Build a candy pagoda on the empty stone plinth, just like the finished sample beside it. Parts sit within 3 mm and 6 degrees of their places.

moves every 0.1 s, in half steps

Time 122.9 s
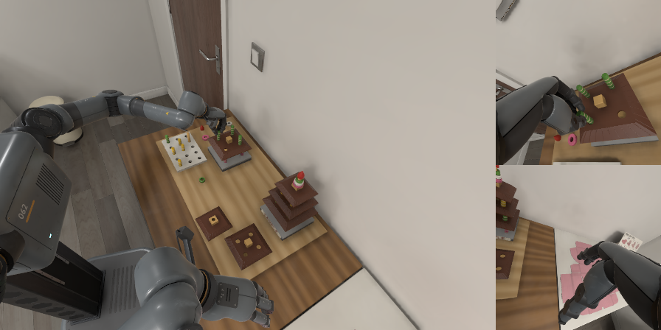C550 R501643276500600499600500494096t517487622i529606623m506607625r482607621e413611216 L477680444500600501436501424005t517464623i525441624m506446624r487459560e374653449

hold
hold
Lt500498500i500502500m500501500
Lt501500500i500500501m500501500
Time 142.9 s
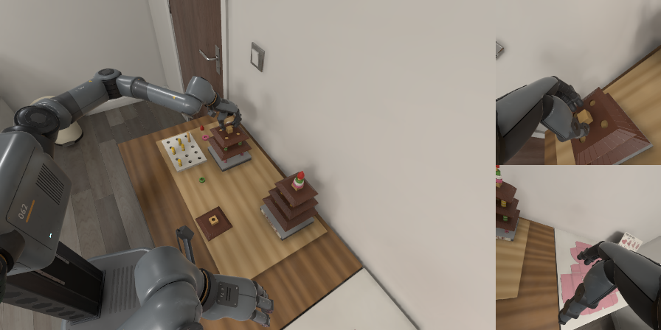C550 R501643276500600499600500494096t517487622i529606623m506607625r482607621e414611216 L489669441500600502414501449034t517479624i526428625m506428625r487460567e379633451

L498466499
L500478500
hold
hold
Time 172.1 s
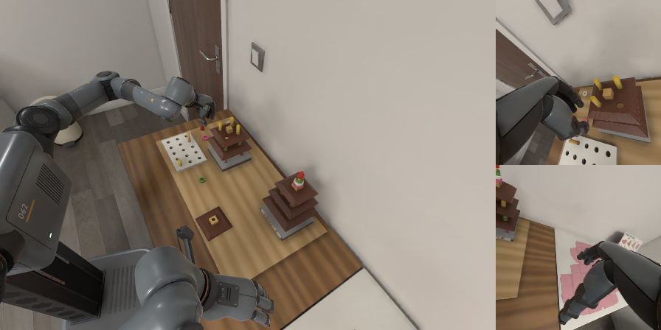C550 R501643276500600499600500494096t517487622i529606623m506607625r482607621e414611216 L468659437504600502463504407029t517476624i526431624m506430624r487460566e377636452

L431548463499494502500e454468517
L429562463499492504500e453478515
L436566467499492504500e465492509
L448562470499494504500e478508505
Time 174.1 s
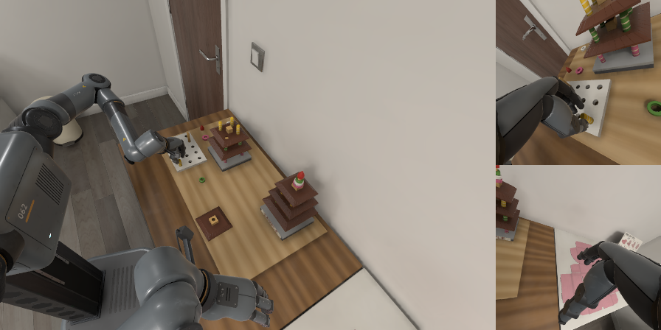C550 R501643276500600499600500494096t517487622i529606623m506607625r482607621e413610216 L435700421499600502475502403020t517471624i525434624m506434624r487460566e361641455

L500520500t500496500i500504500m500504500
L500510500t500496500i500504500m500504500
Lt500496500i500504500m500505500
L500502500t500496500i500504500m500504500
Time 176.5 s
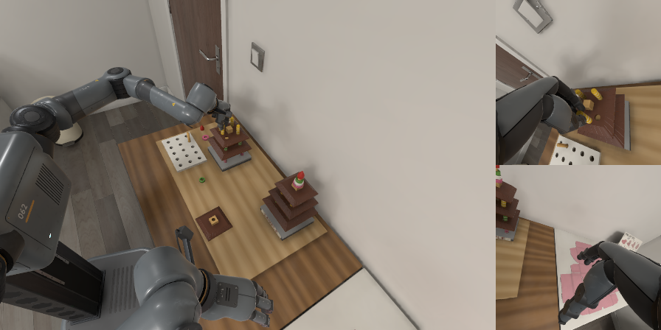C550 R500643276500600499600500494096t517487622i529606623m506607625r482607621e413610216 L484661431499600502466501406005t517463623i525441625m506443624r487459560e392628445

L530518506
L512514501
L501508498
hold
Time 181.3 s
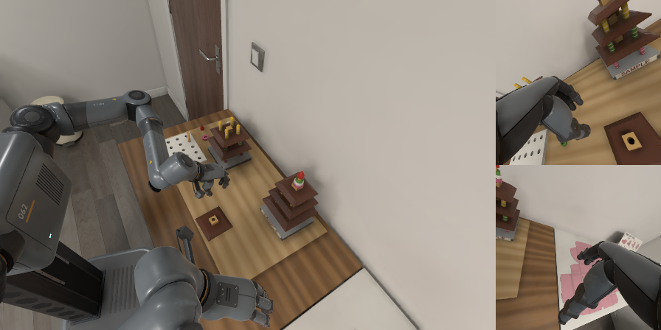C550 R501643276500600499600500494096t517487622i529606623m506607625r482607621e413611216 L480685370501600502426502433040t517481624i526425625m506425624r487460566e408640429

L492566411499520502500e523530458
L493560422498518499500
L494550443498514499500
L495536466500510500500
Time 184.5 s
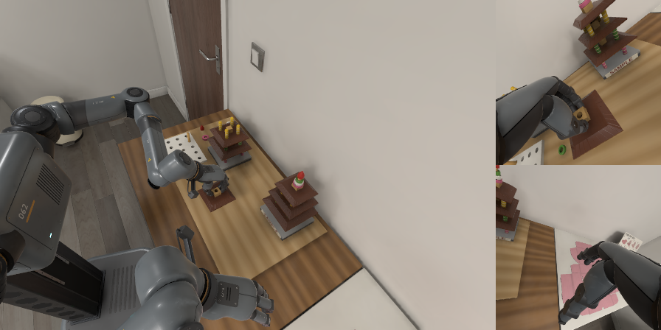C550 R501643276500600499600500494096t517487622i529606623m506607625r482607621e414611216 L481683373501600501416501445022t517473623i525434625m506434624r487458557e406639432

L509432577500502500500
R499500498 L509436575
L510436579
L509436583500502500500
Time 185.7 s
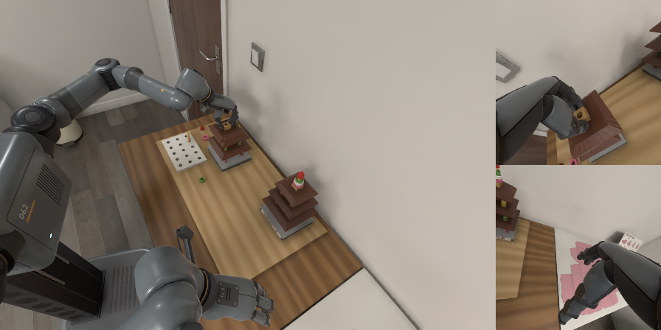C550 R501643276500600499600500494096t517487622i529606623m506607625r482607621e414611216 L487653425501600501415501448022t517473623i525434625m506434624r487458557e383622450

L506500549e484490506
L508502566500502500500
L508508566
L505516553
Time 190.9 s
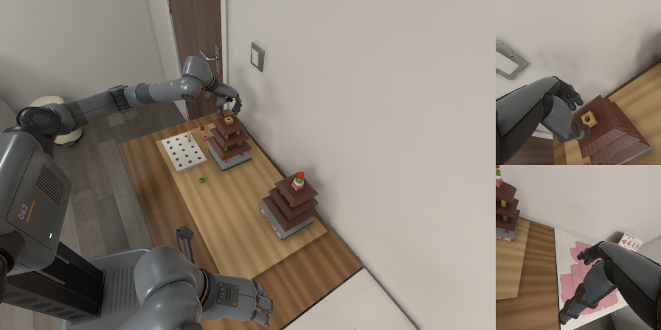C550 R501643276500600499600500494096t517487622i529606623m506607625r482607621e414611216 L488653441501600500414501449039t516481624i526425625m506426624r487460567e387645446

hold
L500500500
hold
hold
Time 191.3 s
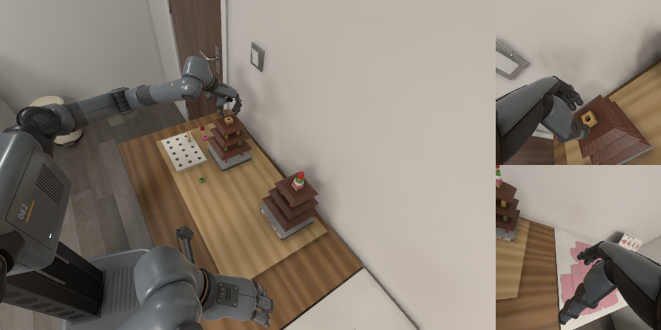C550 R501643276500600499600500494096t517487622i529606623m506607625r482607621e414610216 L488653441501600501414501448039t516481624i526425625m506426624r487460567e387647445

L493490502500498500500t500496500i500503500m500503500
L484482504t500495500i500505500m500505500
L466480510500496500500t500495500m500505500
R498500499 L453488515500496500500t501498500i500501500m500501500
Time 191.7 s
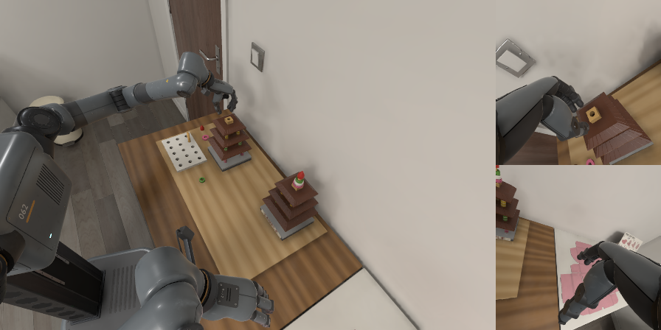C550 R501643276500600499600500494096t517487622i529606623m506607625r482607621e413610216 L484650443501600501416502446029t517476624i526430625m506431624r487460567e385646446

L452498518500496500500t501494499i500503499m500502499r500500498
L454506519500496500500t500499500i500501500m500501500r500500499
L445524521500494500500t500496500i500502500m500503500r500500499
L432544522499492502500t500502501i500500501m500500501r500500501
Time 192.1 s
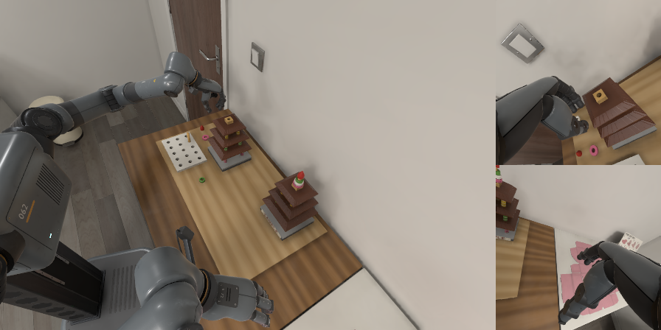C550 R501644276500600499600500494096t517487622i529606623m506607625r482607621e413610216 L472653447502600501418502443024t517473623i525432624m506432624r487460566e375649450

L426558524499492502500t500502500
L427566525500492500500m500499500
L439564521500492500500
L448558517501492502500
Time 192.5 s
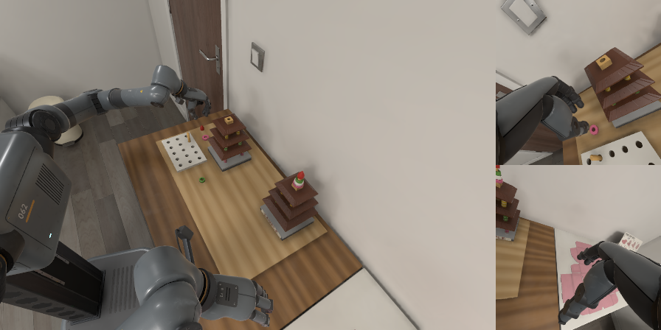C550 R500643276500600499600500494096t517487622i529606623m506607625r482607621e413610216 L457667452502600501421502438027t517475623i525431625m506431625r487460567e356655452

L452558517501492502500
L448564517499492502500
L443570520499492502500
L443574520500492500500
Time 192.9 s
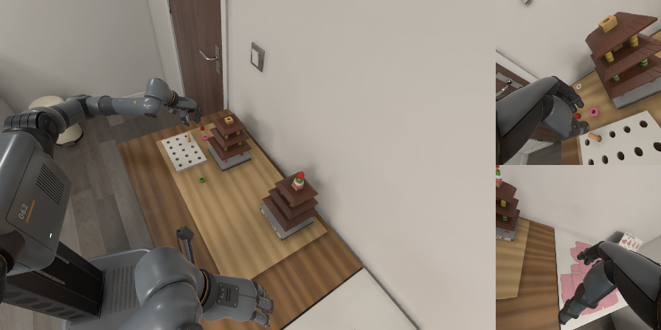C550 R501643276500600499600500494096t517487622i529606623m506607625r482607621e413610216 L446681456501600501425501434027t517475623i525431625m506431625r487460567e342660450

L454564517500494500500e440514484
L468550510500496500500
R502500501 L486532505
R501500498 L498518501
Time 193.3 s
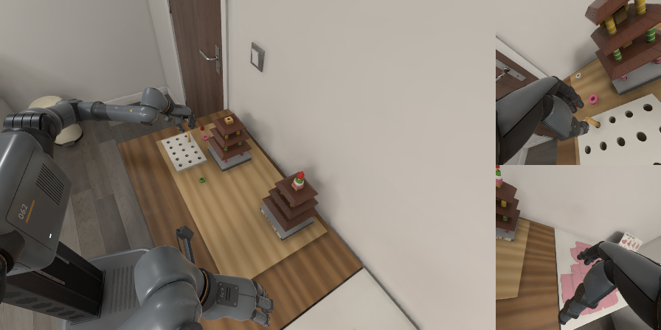C550 R500643276500600499600500494096t517487622i529606623m506607625r482607621e414611216 L440690458501600501427502432027t517475623i525431625m506431625r487460567e332663446

R501500498 L500508500499498502500
hold
L501500498
hold
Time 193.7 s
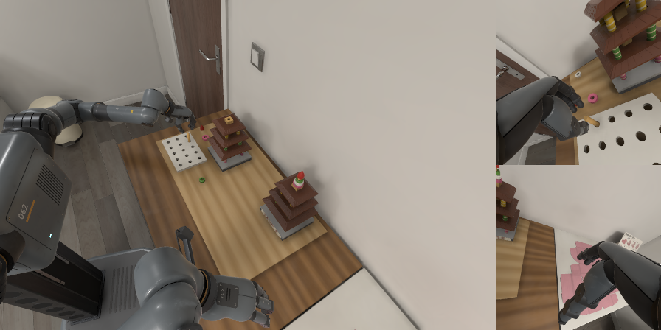C550 R501643276500600499600500494096t517487622i529606623m506607625r482607621e413611216 L440691458500600501427501431027t517475623i525431625m506431625r487460567e333663446

L500502500t500497500i500504499m500503500
R499500502 L499510502t500495500i499507499m500505500
L498520501m500505500
L498526501t500496500i500504500m500505500
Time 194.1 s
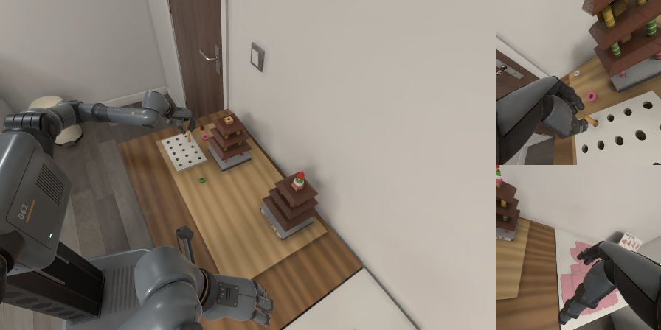C550 R501643276500600499600500494096t517487622i529606623m506607625r482607621e413611216 L440694458500600501427501431017t517471623i525438624m506436625r487460567e332664446

L498526499t500497500i500503500m500505500
L500520500t500497500i500504500m500505500
L500512500t500496500i500504500m500505500
L500506500t500496500i500504500m500505500
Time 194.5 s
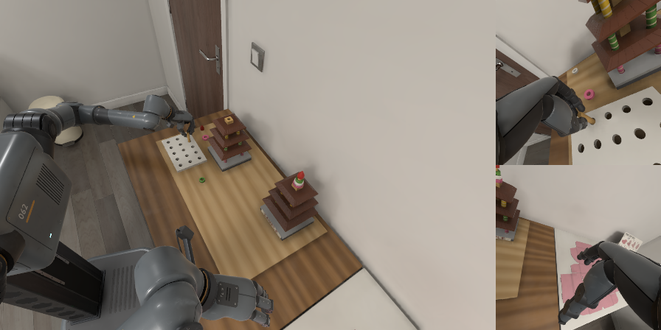C550 R501643276500600499600500494096t517487622i529606623m506607625r482607621e413611216 L440698458500600501427501431009t517468623i525441624m506442625r487460567e331665445

Lt500496500i500504500m500505500
Lt500501500i500499500m500505500
L500498500t500498499i500501499m500501499
L500488500t501495499i500502499m500500499r500500498
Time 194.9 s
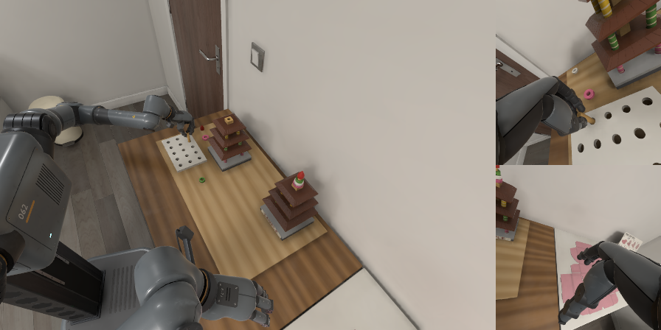C550 R501643276500600499600500494096t517487622i529606623m506607625r482607621e413611216 L440698458500600501427501431005t517466623i524442624m506446624r487460566e331665445

L502472501t500496499r500500497
L509454496502502501500
L521440491i500503499r500500497
R501500498 L538422487500504500500r500499498
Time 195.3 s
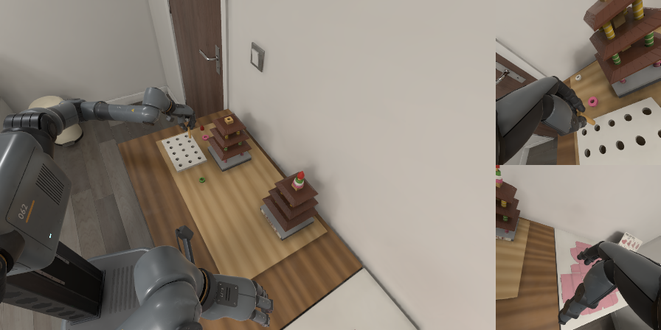C550 R500643276500600499600500494096t517487622i529606623m506607625r482607621e414611216 L443687457500600502427501432005t516465623i524442624m506446624r487460563e335663447

L550410482r500499498
L555406481500504500500e574462523
L555406481500504500500
L555406479500504500500
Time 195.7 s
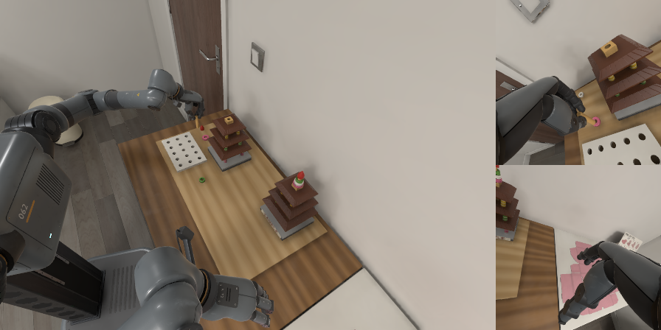C550 R501643276500600499600500494096t517487622i529606623m506607625r482607621e413610216 L455667453500600501425501434005t516465623i524442624m506446624r487459561e351656452

R499500502 L557408480
L559410480499504498500
L563412479499504498500
L568418476501504498500
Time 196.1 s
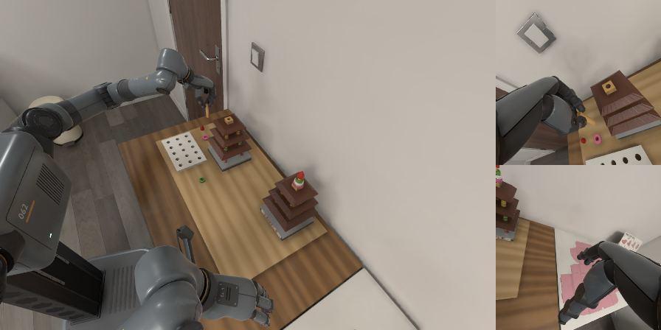C550 R501643276500600499600500494096t517487622i529606623m506607625r482607621e414611216 L468647448501600501423501436005t516465623i524442624m506446624r487459561e370647452

L569428474501504498500
L560452476
R499500498 L548474482500502500500
R500498500 L538490489
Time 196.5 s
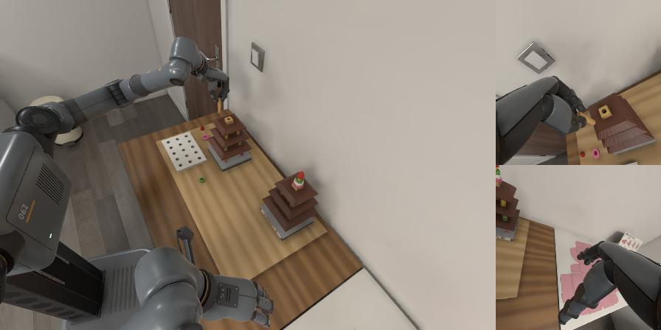C550 R501644276500600499600500494096t517487622i529606623m506607625r482607621e413610216 L479639444500600501422501438005t516465623i524442624m506446624r487459561e386641447

R499498502 L534498490501502498500
L537510487
L538516487
L527518491
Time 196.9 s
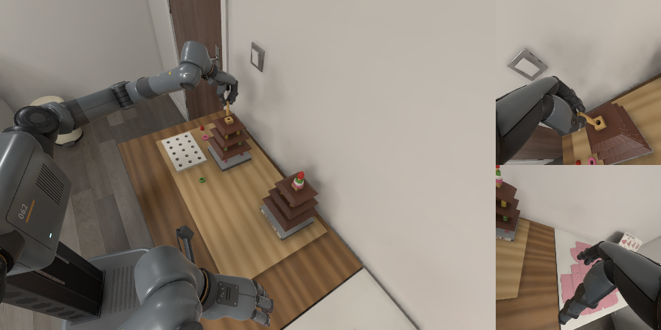C550 R501643276500600499600500494096t517487622i529606623m506607625r482607621e414611216 L488641441501600501421501438005t516465623i524442624m506446624r487459561e392640444

R501500498 L510514494501502498500
L501510498
Lt502497499m500501499
hold
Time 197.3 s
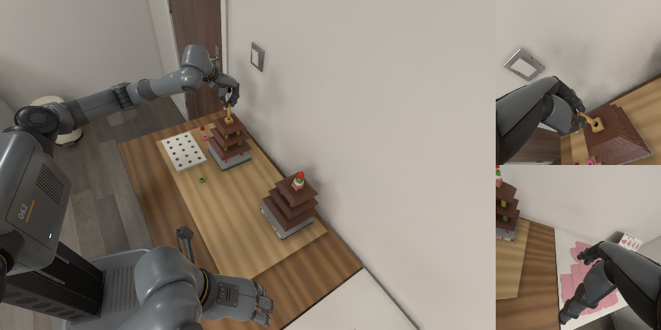C550 R501643276500600499600500494096t517487622i529606623m506607625r482607621e413611216 L489642441501600501421502439004t517465623i524442624m506446624r487459561e392641443

hold
L498504499496500501500
L498508501492500500500
L498510501
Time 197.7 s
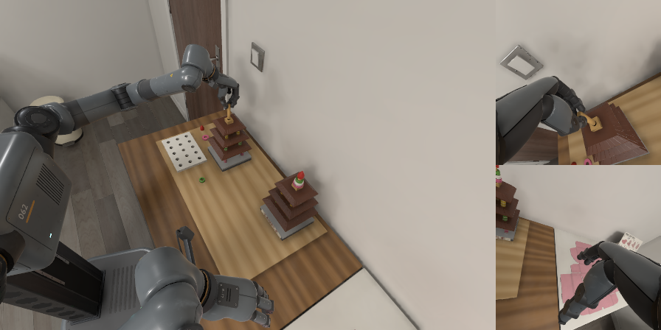C550 R501643276500600499600500494096t517487622i529606623m506607625r482607621e413611216 L489643441501600498421500439004t518465623i524442624m506447623r487459561e392642443

L498510501
L500510500
L501508498
L501506498
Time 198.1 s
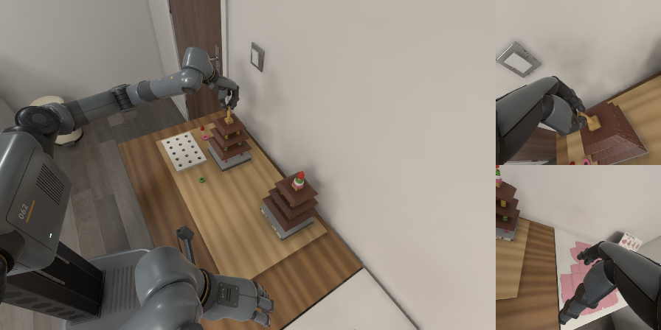C550 R501643276500600499600500494096t517487622i529606623m506607625r482607621e413611216 L489645441501600498421500439004t518465623i524442624m506447623r487459561e391643444

hold
Lt500497500
hold
hold
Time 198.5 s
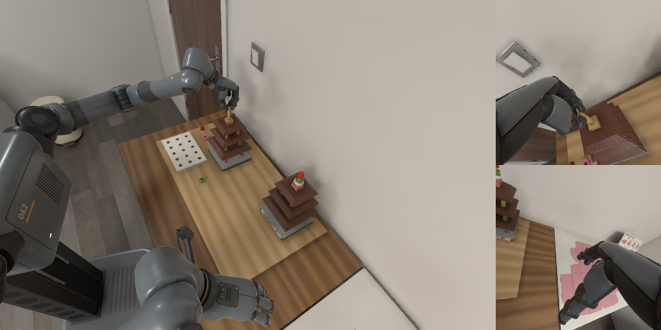C550 R501643276500600499600500494096t517487622i529606623m506607625r482607621e413611216 L489646441501600498421500439004t517465624i524442624m506447623r487459561e391643444

L498508501
L498516501
L499516502
L500510500
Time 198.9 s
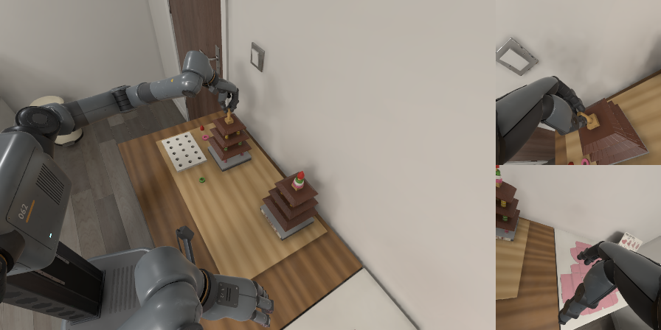C550 R501643276500600499600500494096t517487622i529606623m506607625r482607621e413611216 L488648441502600498421500439004t517465624i524442624m506447623r487459561e390644444

hold
L500502500
hold
L500500500
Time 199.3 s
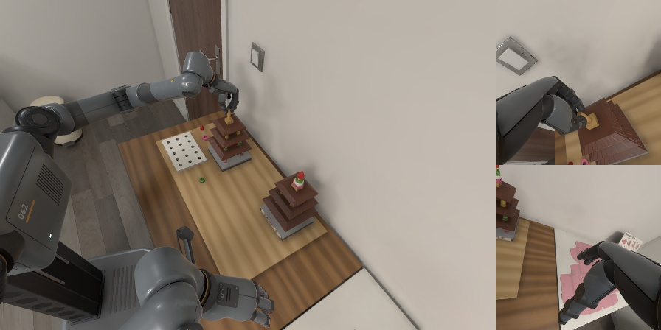C550 R501643276500600499600500494096t517487622i529606623m506607625r482607621e413611216 L488649441501600498421500439004t517465624i524442624m506447623r487459561e390645444

Lt500498499
Lt500499500i500501500
Lt500501500i500499500m500499500
Lt500501500i500498500m500498500
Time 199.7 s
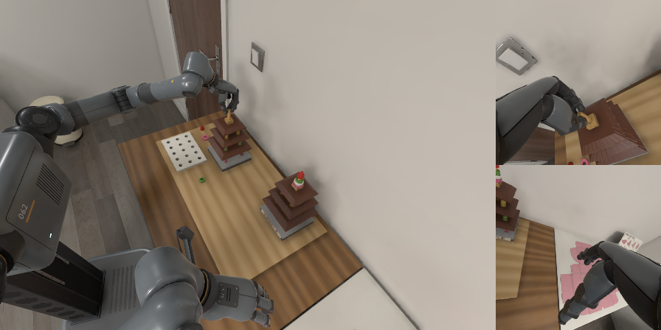C550 R501643276500600499600500494096t517487622i529606623m506607625r482607621e413611216 L488649441501600498421500439006t517466624i525441625m506446623r487459561e390645444

Lt500502500i500498500m500497500
L500500500t500503500i500497500m500497500
Lt500506500i501495500m500492500r500500501
Lt500510500i501489500m500487501r500501503
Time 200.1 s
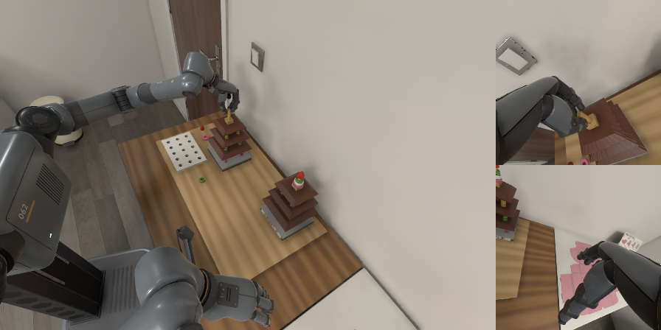C550 R501643276500600499600500494096t517487622i529606623m506607625r482607621e413611216 L489649441501600498421500439013t517469624i525438624m506442623r487459562e390645444

Lt500514500i501485500m500483501r500501504
Lt500514500i501485500m500484501
Li501491500r500500502
Lm500494500
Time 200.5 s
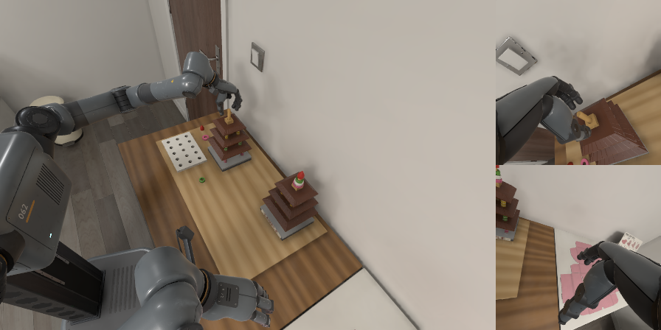C550 R501643276500600499600500494096t517487622i529606623m506607625r482607621e413611216 L489649441501600498421500439047t517485624i526421624m506422624r487460566e390645444

Lm500498500r500500501
hold
L500498500
L500490500
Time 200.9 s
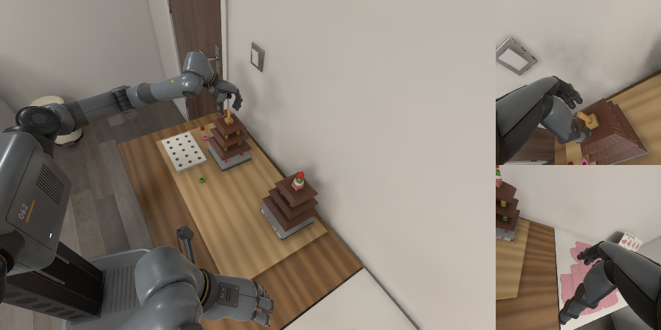C550 R501643276500600499600500494096t517487622i529606623m506607625r482607621e413611216 L489649441501600498421500439049t517486624i526421624m506421624r487460566e390645444

L498482501
L487490509500498500500
L474508522
L457534536502498501500
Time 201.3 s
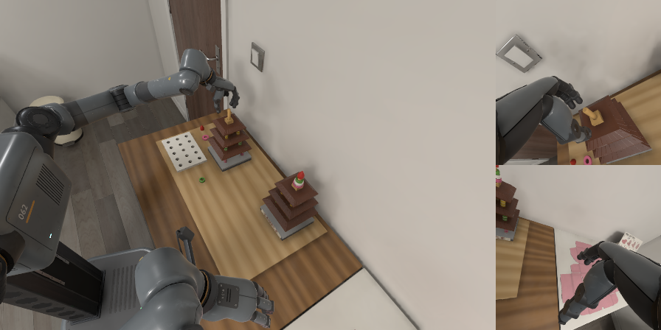C550 R501643275500600499600500494096t517487622i529606623m506607625r482607621e413611216 L485649444501600498421500438049t517486624i526421624m506421624r487460566e388645445

L446554548502496501500e428522529
L441566551
L441570551500496500500
L442574549502496501500
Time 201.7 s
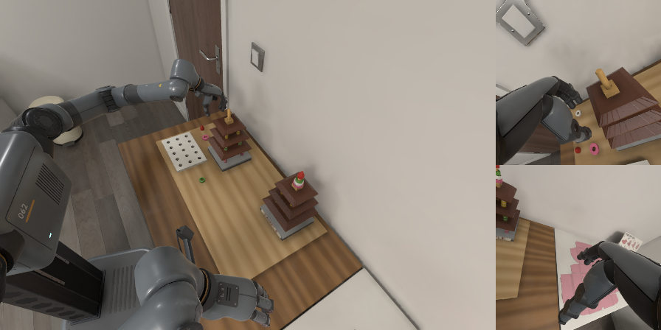C550 R501643276500600499600500494096t517487622i529606623m506607625r482607621e413610216 L474661454502600499423500436049t517486624i526421624m506421624r487460566e371650451

L447578544502496501500
L452588541502496501500
L457594538502496501500
L465600532502496501500
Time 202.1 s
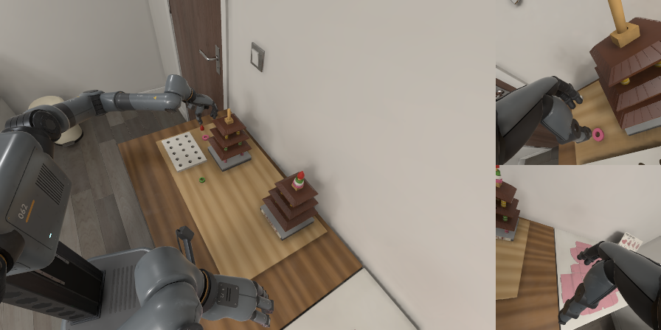C550 R501643276500600499600500494096t517487622i529606623m506607625r482607621e413610216 L462682464502600500425501434049t517486624i526421624m506421624r487460566e355656452

L473602524502496501500e461524492
L482596514501496502500
L490582508502496501500
L497558503
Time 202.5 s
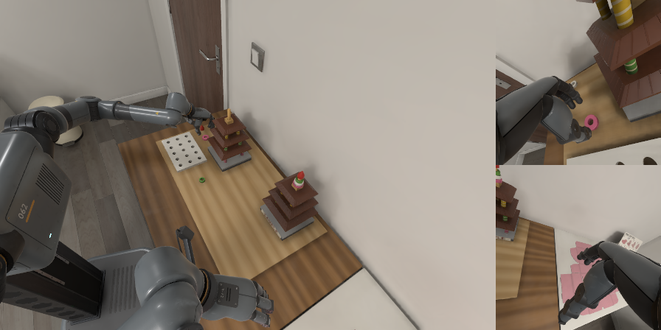C550 R501643276500600499600500494096t517487622i529606623m506607625r482607621e413610216 L458700467501600501427501432049t517486624i526421624m506421624r487460566e349662449

L500534500500498500500
L501516498
hold
L498498501
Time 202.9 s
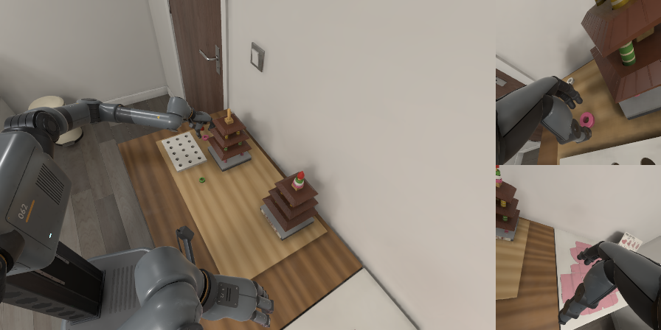C550 R501643276500600499600500494096t517487622i529606623m506607625r482607621e413610216 L459705467501600501427501431049t517486624i526421624m506421624r487460566e349664448

hold
L499500502t500496500i500503500m500503500
L499510502t500494500i500505500m500505500
L498520501
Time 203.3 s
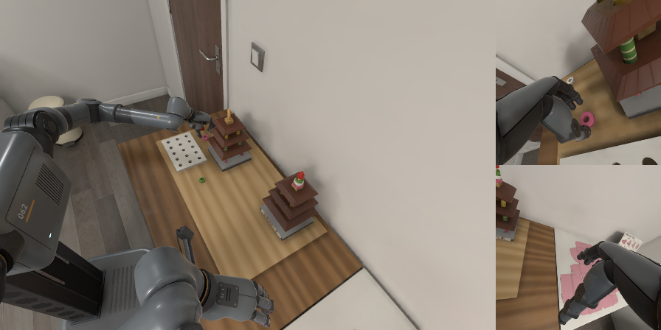C550 R501643276500600499600500494096t517487622i529606623m506607625r482607621e413610216 L458706467501600501427502431044t517483624i526423625m506423624r487460566e349664448

L498524501t500495500i500505500m500505500
L498524501t500496500i500505500m500505500
L498518499t500496500i500504500m500505500
L500510500t500496500i500504500m500505500
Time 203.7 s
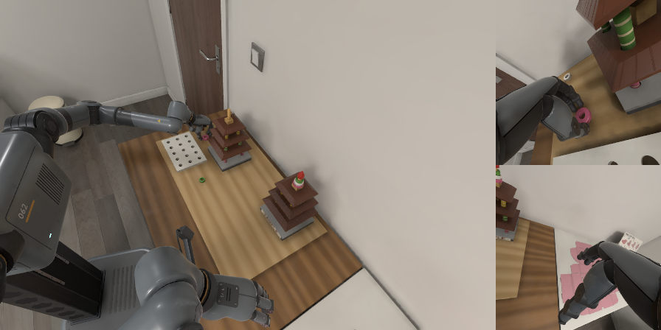C550 R501643276500600499600500494096t517487622i529606623m506607625r482607621e413610216 L458711467501600501427501431031t517478624i526430624m506430624r487460566e348665447

L500504500t500495500i500504500m500505500
L501500498t500495500i500504500m500505500
Lt500500499i500499500m500505500
Li500499500m500505500
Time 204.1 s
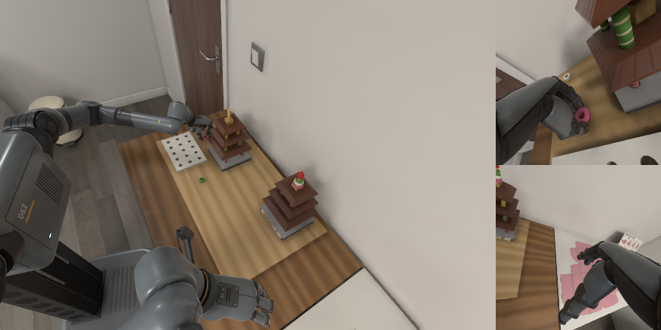C550 R501643276500600499600500494096t517487622i529606623m506607625r482607621e413610216 L458711467501600501427501431026t516476624i526431625m506435625r487460566e348666447

Lt501495499i500503500m500500499
Lt501490499i500504499m500500499r500500498
L500500500t500492499r500500497
L500498500t500495499i500503499
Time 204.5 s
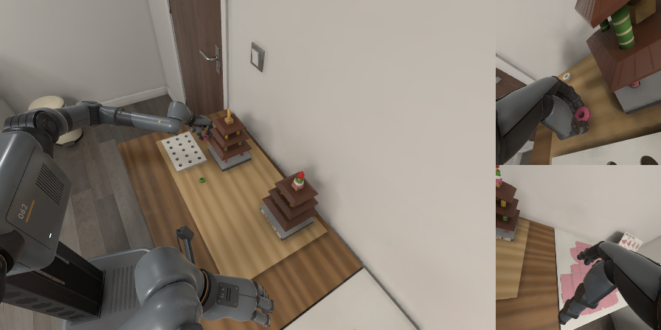C550 R501643276500600499600500494096t517487622i529606623m506607625r482607621e413610216 L458711467501600501427501431025t516474624i526431625m506435624r487460565e348666447

L502486501m500502499r500500497
L502468499t501495499
L511440490500502500500r500499498
L517416484r500499498e521470516
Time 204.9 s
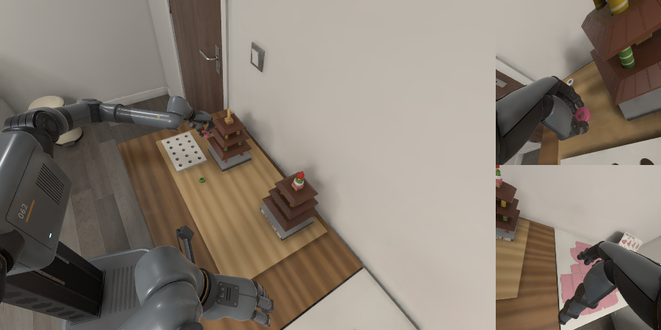C550 R501643276500600499600500494096t517487622i529606623m506607625r482607621e413610216 L460702466501600501427502432025t516474623i526431625m506435624r487459561e349664448

L522400481500502500500
L524394479500504500500
L526392478t501494499i500504499r500500499
L527392476499504502500
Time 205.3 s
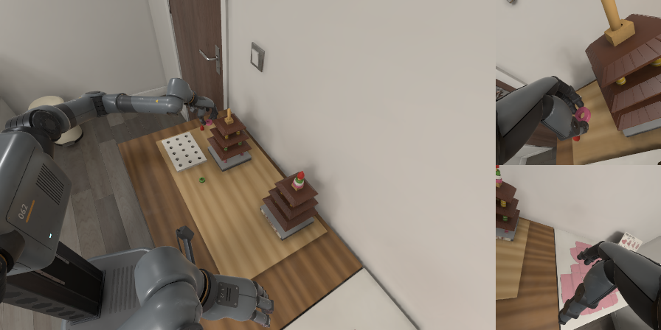C550 R501643276500600499600500494096t517487622i529606623m506607625r482607621e413610216 L464682462501600501426502433025t516474623i526431625m506435624r487459560e357657451

L527392476
L527394476500502500500m500502500r500499499
L529396475500502500500
L534398472500504500500
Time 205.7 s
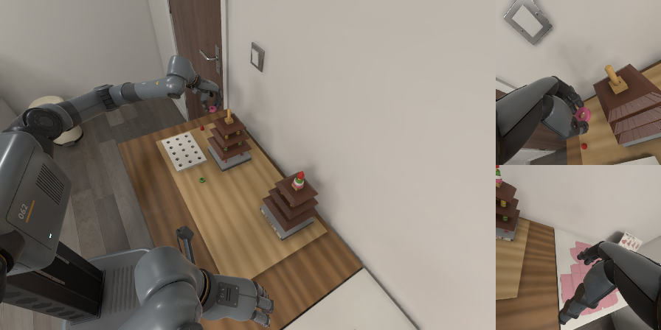C550 R501643276500600499600500494096t517487622i529606623m506607625r482607621e414610216 L471656456500600501424501435025t516474623i525431624m506435624r487458559e369649451

L540404467t501493499
R500500500 L543414464
L540438465500502500500m500503499r500500499
L535464468
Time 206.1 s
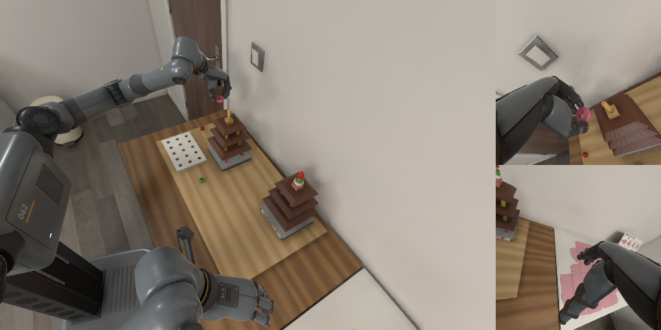C550 R501643276500600499600500494096t517487622i529606623m506607625r482607621e414610216 L480640448500600501423501436024t516474624i526431624m506435624r487458558e384641448

L529486477501502498500
L526498480
L529510477
L532516471e522496487
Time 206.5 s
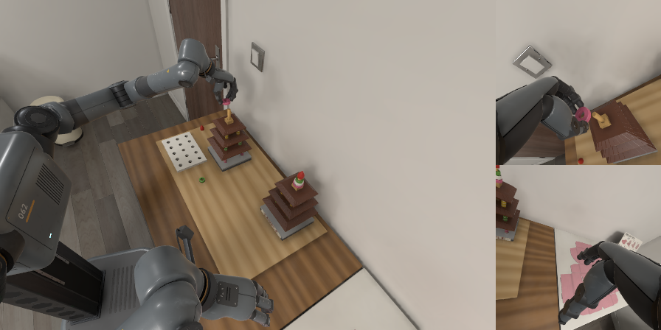C550 R501643276500600499600500494096t517487622i529606623m506607625r482607621e414610216 L485639444501600502422502437024t516474624i526431624m506435624r487458558e391640444

L524518479e513502491
L508514492500502500500e503506497
L500510500498502499500e498504501
hold
